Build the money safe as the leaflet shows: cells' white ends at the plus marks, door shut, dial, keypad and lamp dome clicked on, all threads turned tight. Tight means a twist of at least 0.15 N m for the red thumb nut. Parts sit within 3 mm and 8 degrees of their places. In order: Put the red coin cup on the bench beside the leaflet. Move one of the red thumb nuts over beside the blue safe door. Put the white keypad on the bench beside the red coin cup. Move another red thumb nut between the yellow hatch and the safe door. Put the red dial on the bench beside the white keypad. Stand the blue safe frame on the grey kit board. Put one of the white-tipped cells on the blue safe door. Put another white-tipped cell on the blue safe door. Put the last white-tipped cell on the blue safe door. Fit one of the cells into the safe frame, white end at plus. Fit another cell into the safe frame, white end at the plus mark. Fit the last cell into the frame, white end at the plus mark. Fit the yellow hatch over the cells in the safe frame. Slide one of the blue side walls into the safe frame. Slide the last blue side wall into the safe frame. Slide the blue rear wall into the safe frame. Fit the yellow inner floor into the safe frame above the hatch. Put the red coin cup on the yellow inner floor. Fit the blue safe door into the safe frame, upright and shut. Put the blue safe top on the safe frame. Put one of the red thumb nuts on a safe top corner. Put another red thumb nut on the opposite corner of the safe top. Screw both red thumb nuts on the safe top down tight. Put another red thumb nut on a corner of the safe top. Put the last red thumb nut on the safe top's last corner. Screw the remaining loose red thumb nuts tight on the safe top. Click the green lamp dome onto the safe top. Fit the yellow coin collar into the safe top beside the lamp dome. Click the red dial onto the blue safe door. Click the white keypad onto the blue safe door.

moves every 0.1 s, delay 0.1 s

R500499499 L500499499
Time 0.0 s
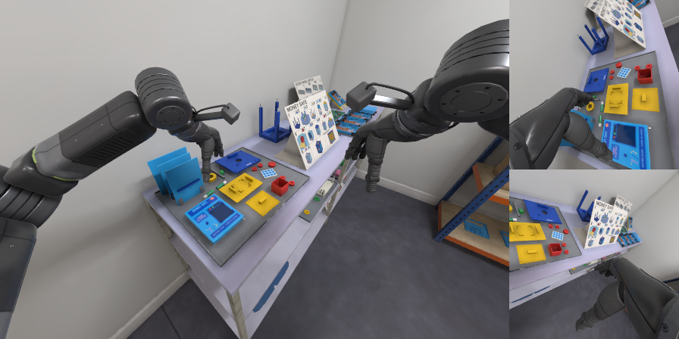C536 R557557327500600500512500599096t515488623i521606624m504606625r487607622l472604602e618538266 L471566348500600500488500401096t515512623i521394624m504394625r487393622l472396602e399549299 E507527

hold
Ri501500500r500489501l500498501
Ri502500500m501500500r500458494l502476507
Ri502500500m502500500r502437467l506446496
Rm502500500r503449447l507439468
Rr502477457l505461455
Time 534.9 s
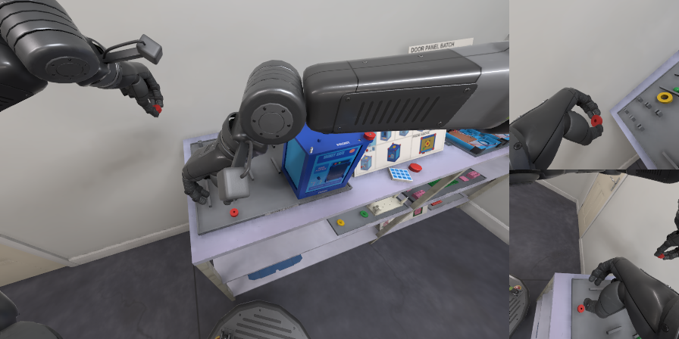C546 R479572299500600499402500522033t514523624i524571625m506571625r490540566l478539559e579517284 L437550352496597526514526404017t515469624i524438625m506436625r490457556l478458551e377531277 E512538

R501503501
R503521512
R506542524
R508556531e500533514
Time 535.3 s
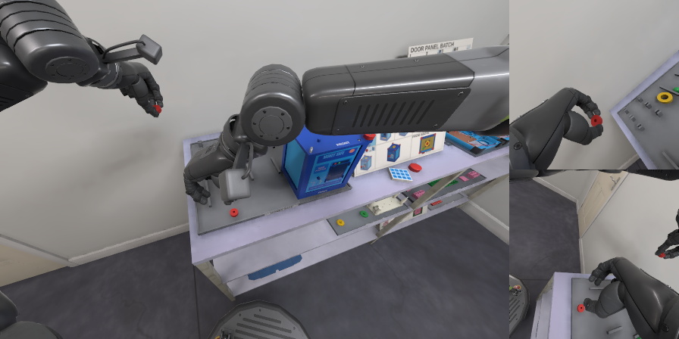C546 R479575301500600500402500522033t515523624i524571625m506571625r490540566l478539559e580519285 L437550352496597526514526404017t515468624i523438625m506436625r490457556l478458551e377531277 E512538

R508556530501500500500
R506547523
R504534513
R503521505
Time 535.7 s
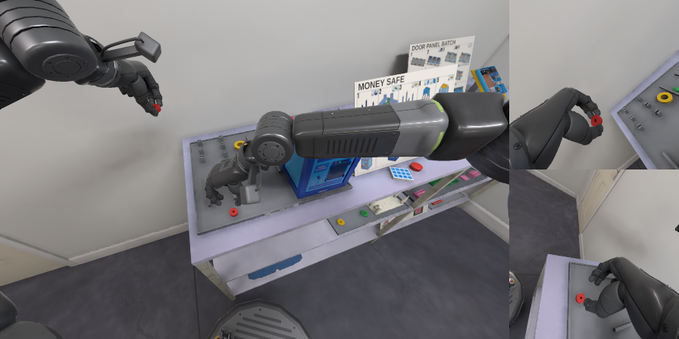C547 R481595312500600499402501522033t515523624i524571625m506571625r490540566l478539559e579531289 L437549352496597526514526404017t515468624i523438625m506436625r490457556l478458551e377531276 E512538

R502510501
R501503500
hold
hold
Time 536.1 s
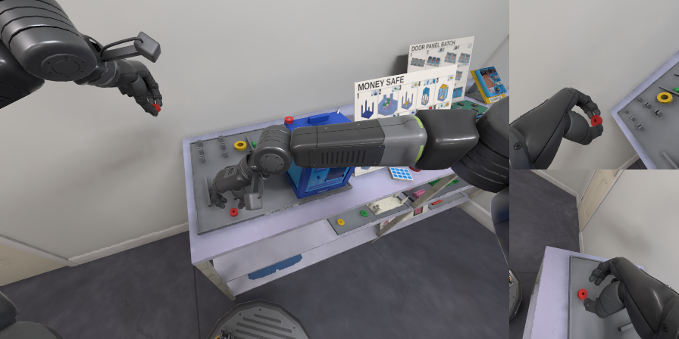C546 R482601314500600500402500522033t515523624i524571625m506571625r490540566l478539559e579535290 L437549352496597526514526404017t515468624i523438625m506436625r490457556l478458551e377531277 E512538

Lt499489497
hold
R500505499
R500516499
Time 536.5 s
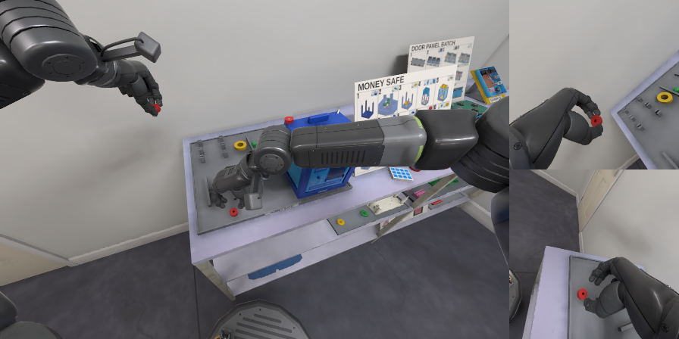C546 R482601314500600500402500522033t515523624i524571625m506571625r490540566l478539559e579535290 L437549352496597526514526404017t515469624i523438625m506436625r490457556l478458551e377531277 E512538

R500524499e496510503
R501524499
R501516499
hold
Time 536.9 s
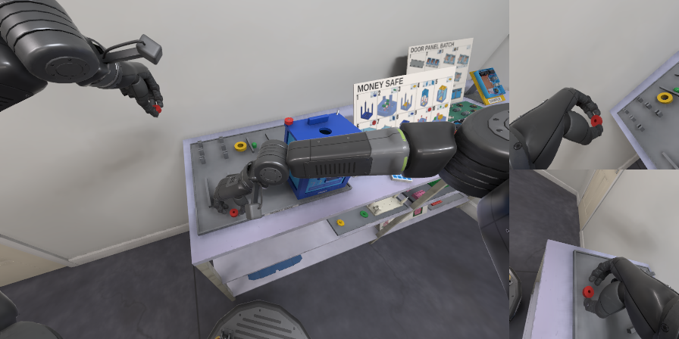C546 R482611314500600500402500522033t515523624i524571625m506571625r490540566l478539559e578539292 L437550352496597526514526404017t515469624i523438625m506436625r490457556l478458551e377531277 E512538

R501501499
hold
Rt500506500i500495500m500495500
hold
Ri500495500m500495500
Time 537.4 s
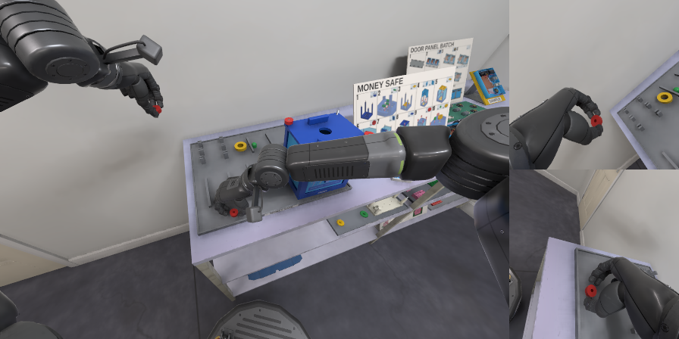C546 R482612314500600500402500522028t515526625i524569625m506569625r490540566l478539559e578540292 L437550352496597526514526404017t515469624i523438625m506436625r490457556l478458551e377531277 E512538

Rt500505500i500495500m500495500
Rt500504500i500495500m500495500
Rt500504500i500495500m500495500
Rt501503499i500499499m500499499
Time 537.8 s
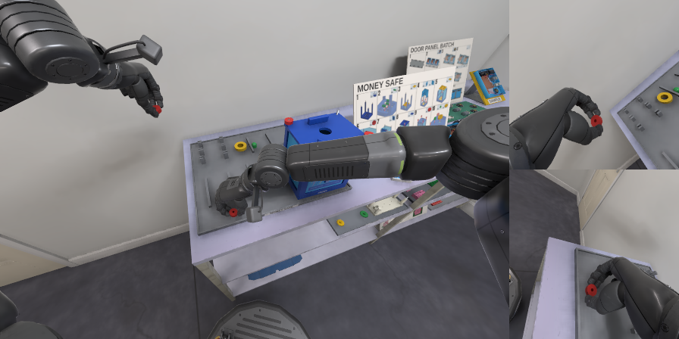C546 R482612314500600500402500522019t515530625i524563626m506564626r490540566l478539559e578540292 L437550352496597526514526404017t515469624i523438625m506436625r490457556l478458551e377531277 E512538

Rt501508498i499498499m500498499r500500499l501500499
Rt501514496i499496499m500496498r500500497l501500497
Rt501514496i499494499m500494498
Ri499493498m500493497r500500497
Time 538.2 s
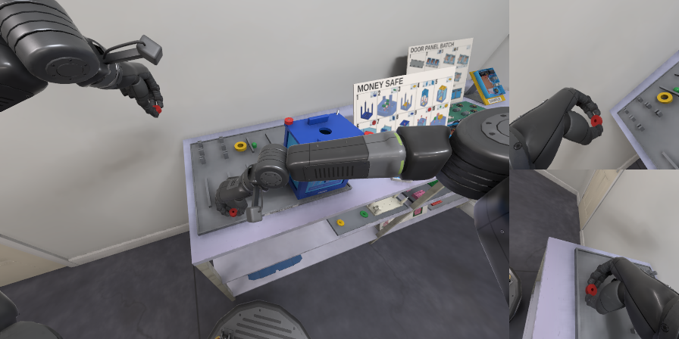C546 R482612314500600500402500522017t515532624i524563626m506564625r490540564l479539557e578540292 L437550352496597526514526404017t515469624i523438625m506436625r490457556l478458551e377531277 E512538

R500498499m499492497r500500497l501500498
R500497499i499493498l501501498
R500495499t501511497i499495498m500494498r500500497l500500498
R501490499t501509498i499496499l500500498
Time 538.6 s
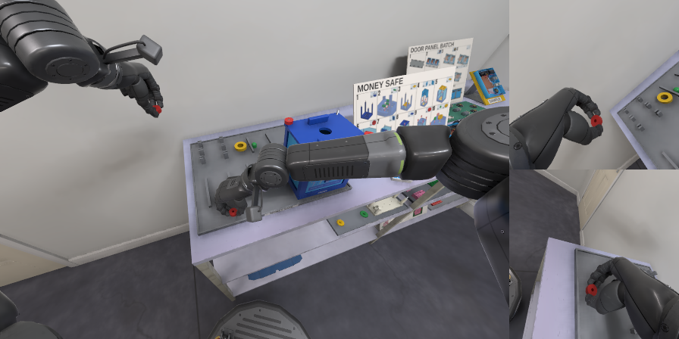C546 R482612314500600500402500522017t515532624i524562625m506564625r490540561l479540555e578540292 L437550352496597526514526404017t515469624i523438625m506436625r490457556l478458551e377531277 E512538

R501482499r500501497l500500498
R501476499500500501500l500501498
R501473498m499495498r500501498l500501498
R501476498e501487497
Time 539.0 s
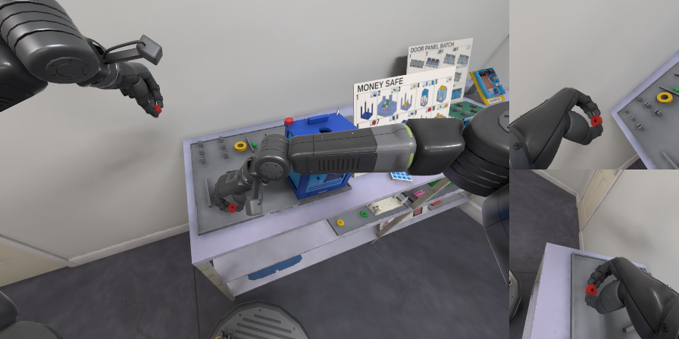C546 R482605314500600500402500522018t515531625i523563625m507564625r490541558l479540552e579538291 L437550352496597526514526404017t515469624i523438625m506436625r490457556l478458551e377531277 E512538

R500483499r500501498l500501499e499489498
R500492499e499494499 Lt498488496
Re499499500
hold
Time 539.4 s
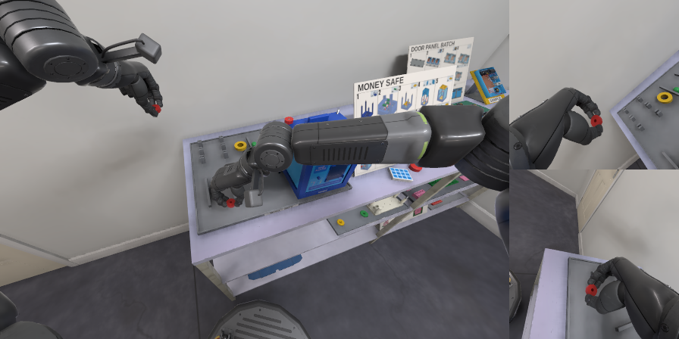C546 R482599314500600500402500522017t515531625i523563625m506564625r490542556l478542551e579534290 L437549352496597526514526404017t514468624i523438625m506436625r490457556l478458551e377531277 E512538

R501499499
Lt501489497
R504496499 L505498498500499500500
R520481501500496500500 L523495495498495499500
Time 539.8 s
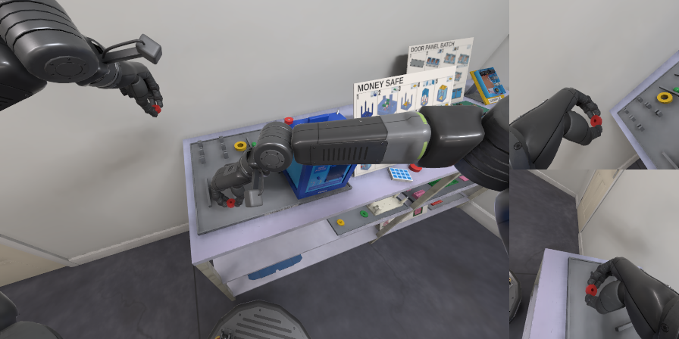C546 R482599314500600500402500522017t515531625i523563625m506564625r490542556l478542551e579534290 L437550352496597526514526404017t513469624i523438625m506436625r490457556l478458551e377531277 E512538

R539464502501492500500 L544491491495491498500
R552453504500489500500t500510497r499501500 L558488489494488498500e544460534
R555451503500488500500t500511496i500494498m500494498 L561488488494487498500e550460532
R553451503500488500500t500513496 L558489488494487498500e554463528
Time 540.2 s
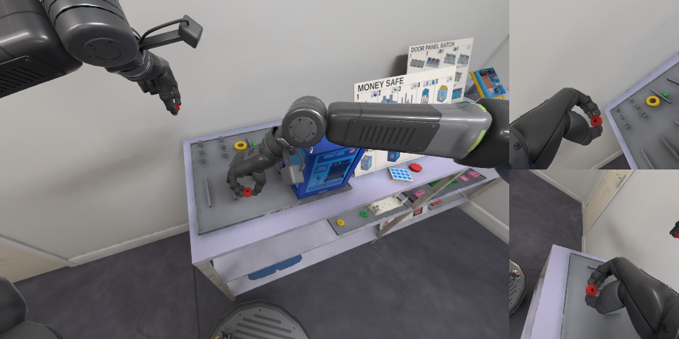C546 R499584316499600500400499510017t515531624i524563625m506564625r490543556l478542551e594534284 L456546348496598519528519406017t514469624i523438625m506436625r490457556l478458551e392518289 E512538

R552451503500488499500m500493498 L556489488494488497500e557469525
R551451503500488499500 L557489488493488497500e560467518
R552452503499488499500m500493497 L557489488493488497500e563466510
R553451503499489500500t502513496 L558489488494487498500e566464501
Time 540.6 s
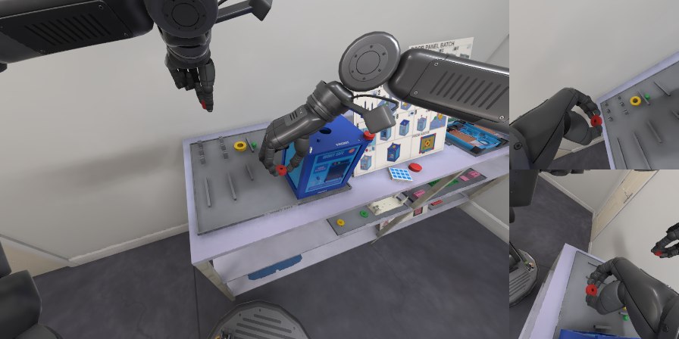C546 R519565317500600501400500494017t514531624i524562625m506564626r490543556l478542551e603532276 L478543344497600509544509411017t514469624i523438625m506436625r490457556l478458551e415505296 E512538

R553451503499489500500 L557489488494488498500e565472499
R553450504500488499500 L550490489495489498500e558477495
R551452503500488499500 L540492491496491497500e547484494
R542459502500490499500 L524495494498494498500
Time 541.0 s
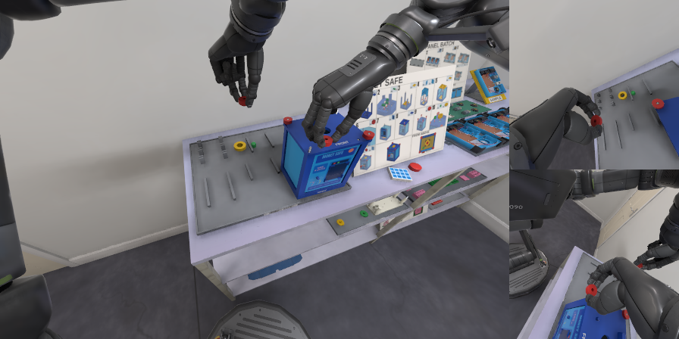C546 R536549319499600500402499480017t514531624i524562625m506564625r490543556l478542551e606529273 L496539340498600502557503418017t514469624i523438625m506436625r490457556l478458551e433496295 E512538

R531469502500493499500 L512496497499497499500
R518480502500495499500 L503498499
R508489501
Lt502488497
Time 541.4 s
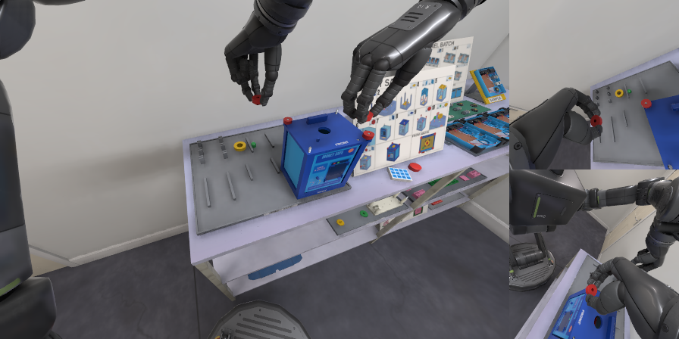C546 R548538319499600501404499471017t514531624i524562625m506564625r490543556l478542551e605525271 L501539339499600500560501420017t514469624i523438625m506436625r490457556l478458551e441494294 E512538

R500498499
R500499499500500499500
hold
R499499499
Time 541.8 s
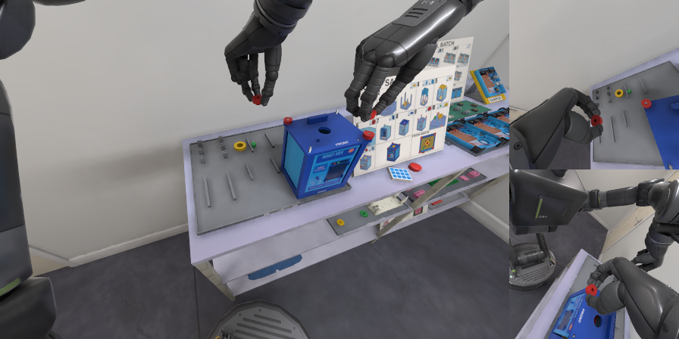C546 R549538320500600500404500471017t514531624i524562625m506564625r490543556l478542551e605525272 L501539339500600500560501420017t515468624i523438625m506436625r490457556l478458551e441494294 E512538

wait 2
R497499499 L498499499
Lt499489497i499504499
Rt503513496i498494498 L498499499
hold
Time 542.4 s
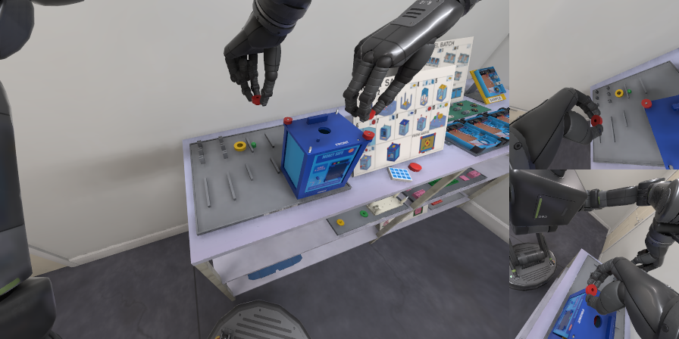C546 R548538320500600500404500471017t514531624i524562625m506564625r490543556l478542551e605524272 L501539339500600500560501420017t515468624i523438625m506436625r490457556l478458551e441494294 E512538

hold
Rt501509498i499496499m500495498
B500497503
B500491508
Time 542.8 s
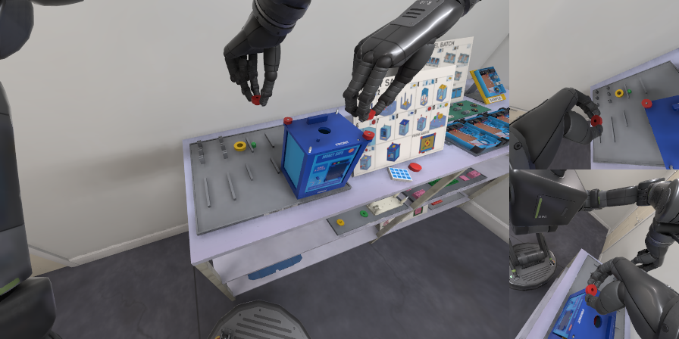C546 R548538320500600500404500471017t515531624i523563625m506564625r490543556l478542551e605525272 L501539339500600500560501420017t515469624i523438625m506436625r490457556l478458551e441494294 E512538

B500485515
B500479520
B501473526
B501467532
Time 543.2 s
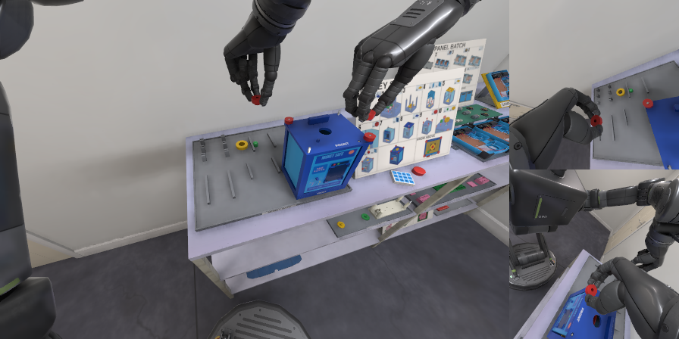C546 R548538320500600500404500471017t515531624i523563625m507564625r490543556l478542551e604525271 L501539339500600500560500420017t515469624i523438625m506436625r490457556l478458551e441494295 E512538

B501462537
B502456542
B503452546
B503447551
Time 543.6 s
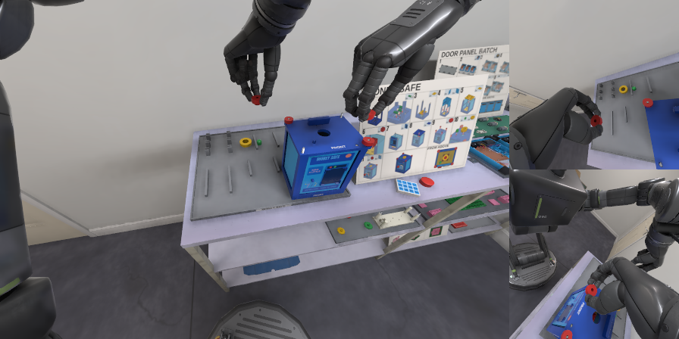C546 R548538320500600500404500471017t515531624i523563625m507564625r490543556l478542551e604525271 L501539339500600501560500420017t515469624i523438625m506436625r490457556l478458551e440494295 E512538

B503444555
B503441558
B503438560
B503435562
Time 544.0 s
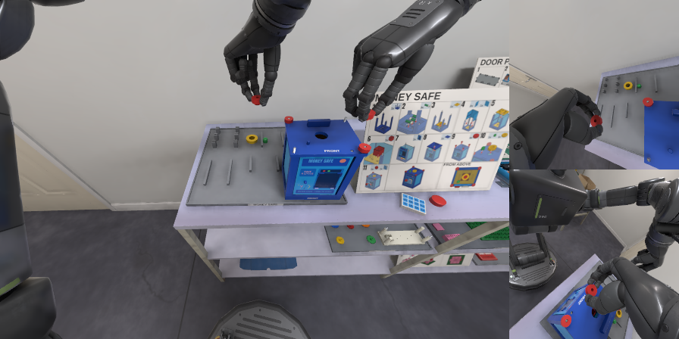C546 R548538320500600500404500471017t515531624i523563625m507564625r490543556l478542551e603525270 L501539339500600500560501420017t515469624i523438625m506436625r490457556l478458551e440494296 E512538

B504433564
B505433565
Rt500509497 B505432566
B504431567
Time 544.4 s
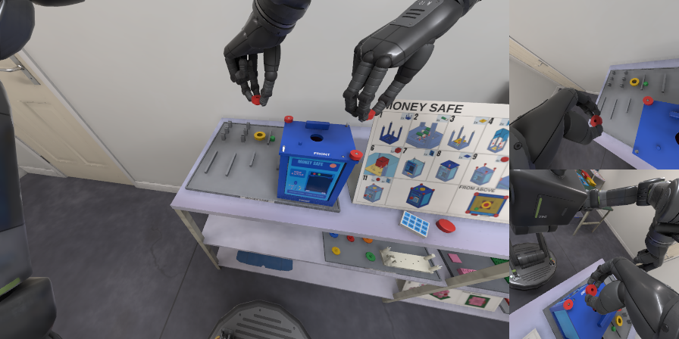C546 R548538320500600501404500471017t515531624i523563625m507564625r490543556l478542551e603525270 L501539339500600501560501420017t515469624i523438625m506436625r490457556l478458551e439494296 E512538

B504431567
B504433565
B504435562
B504437561
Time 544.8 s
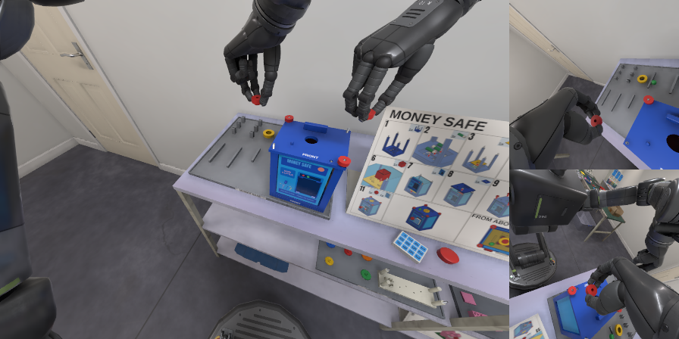C546 R548538320500600501404500471017t515531624i523562625m507564625r490543556l478542551e602525271 L501539339500600501560501420017t515469624i523438625m506436625r490457556l478458551e439494296 E512538

B503441558
B503444555
B503447551
B502452546
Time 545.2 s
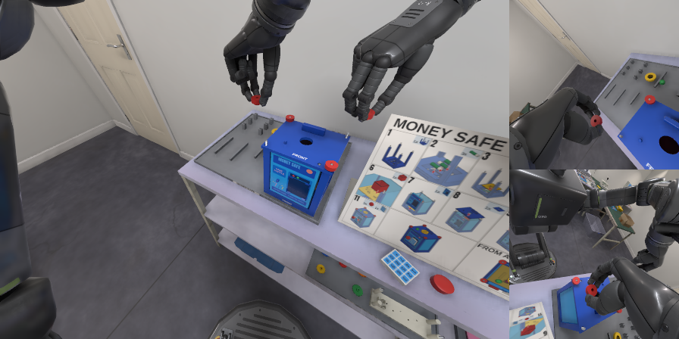C546 R548538320500600500404500471017t515531624i523562625m507564625r490543556l478542551e603525271 L501539339500600501560501420017t515469624i523438625m506436625r490457556l478458551e439494296 E512538

B501457541
B501461537
B501467533
B501473526
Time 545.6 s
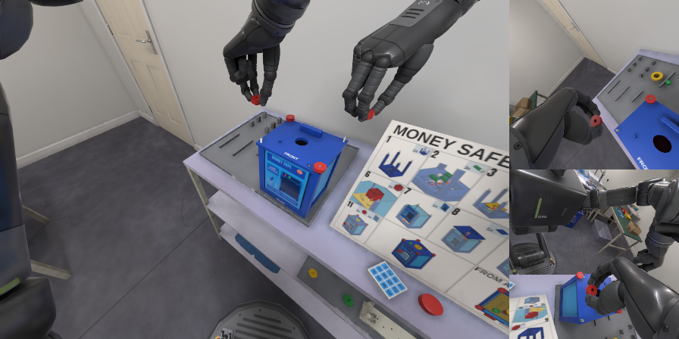C546 R548538320500600500404500471017t515531624i523562625m507564625r490543556l478542551e603525271 L501539339500600501560501420017t515469624i523438625m506436625r490457556l478458551e439494295 E512538

B501479521
B501485515
B500491509
hold
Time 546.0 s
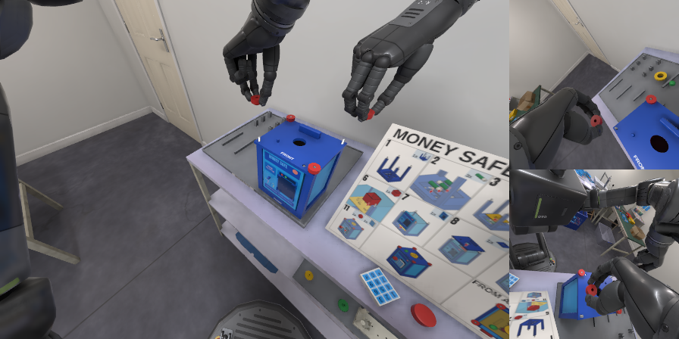C546 R548538320500600500404500471017t515531624i523562625m507564625r490543556l478542551e604524272 L501539339500600500560501420017t515469624i523438625m506436625r490457556l478458551e440494294 E512538

hold
hold
hold
hold
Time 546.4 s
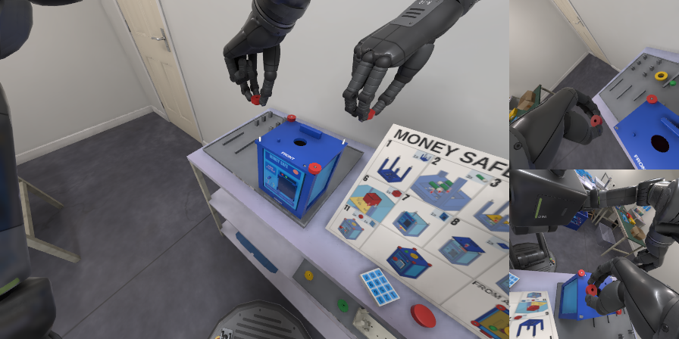C546 R548538320500600501404500471017t515531624i523562625m507564625r490543556l478542551e605524272 L501539339500600501560501420017t515469624i523438625m506436625r490457556l478458551e441494294 E512538

hold
hold
hold
B499501500
B492506500
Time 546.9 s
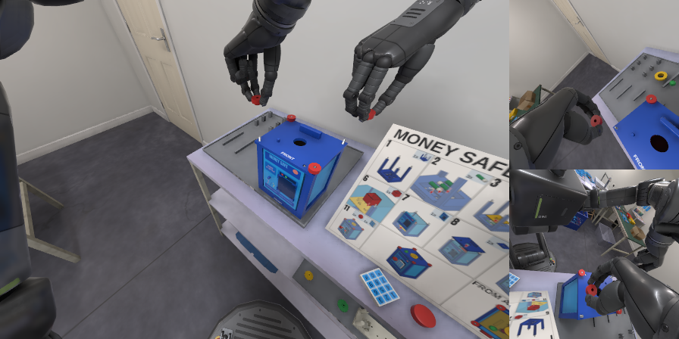C546 R548538320500600500404500471017t515531624i523562625m507564625r490543556l478542551e605525272 L501539339500600500560501420017t515469624i523438625m506436625r490457556l478458551e441494294 E512538

B485512500
B483514500
B489509500
hold
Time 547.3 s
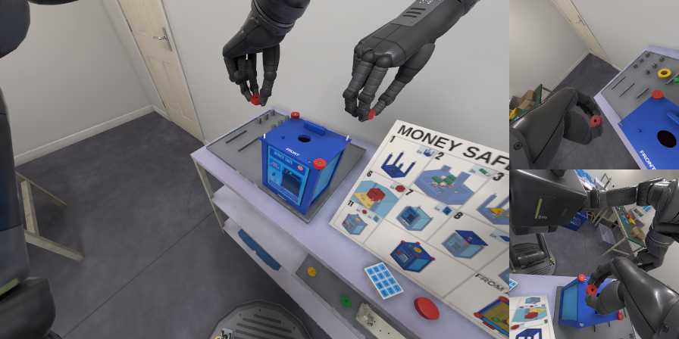C546 R548538319500600501404500471017t515531624i523562625m507564625r490543556l478542551e605524272 L500538338500600501560501420017t515469624i523438625m506436625r490457556l478458551e440494293 E512538

Rt499509498i500496499
hold
hold
hold
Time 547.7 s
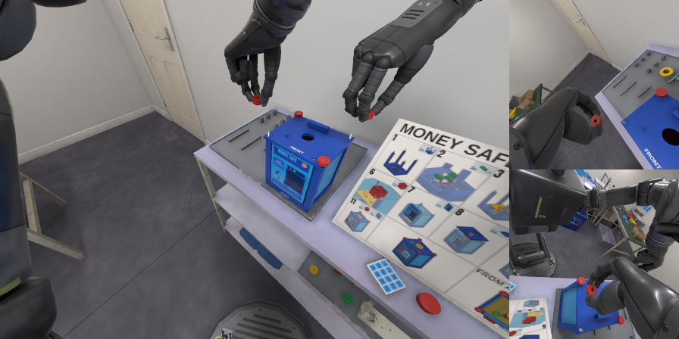C546 R548538320500600500404500471017t514531624i524562625m507564625r490543556l478542551e604525271 L501539339499600500560500420017t515469624i523438625m506436625r490457556l478458551e440494293 E512538

Rt502510498
hold
hold
hold
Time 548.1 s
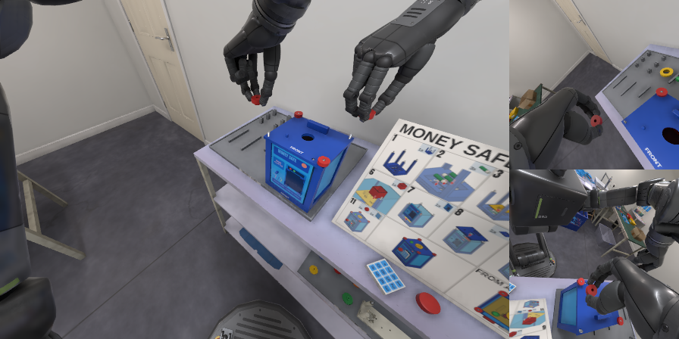C546 R548538320500600501404500471017t514531625i524562625m507564625r490543556l478542551e605525272 L501538339500600501560501420017t514469624i523438625m506436625r490457556l478458551e441494294 E512538

hold
R506509513 L507516505500501500500
R513520527499501500500 L515533511499501499500
R519529538 L518543514
